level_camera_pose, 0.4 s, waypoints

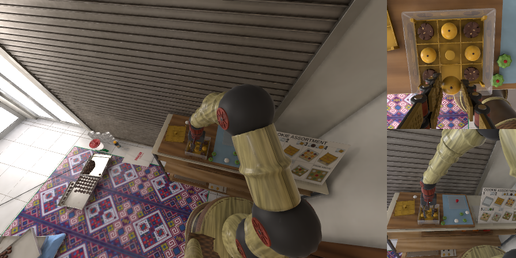R 14 832 421, 1 100 -1, 97 -1 -24, 31. Base. Camera 945, -1 83 56, 100 1 0
R503708355501600499597499476031 B500500500

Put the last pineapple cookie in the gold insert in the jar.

R503713355500600499597500476030
